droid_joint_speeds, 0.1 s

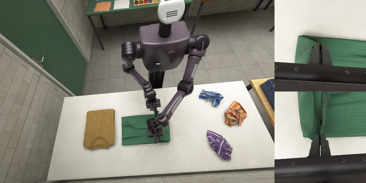R joints -21 10 -28 127 15 -83 17, 365 -79 969, 31 17 -94, -1 -98 -18, 2. L joints 45 -14 -46 50 -33 -84 76, 580 -96 964, 31 16 -94, 0 -99 -17, 3. Torso joints 880. Base. Camera 702 -166 2014, -45 -4 -89, 7 99 -9

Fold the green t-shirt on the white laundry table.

[0.01, 0.01, -0.02, 0.00, 0.01, 0.00, 0.02, 1.00, -0.01, 0.01, 0.01, 0.01, 0.00, 0.00, 0.00, 0.99, 0.000, 0.000, -0.203, -0.01]
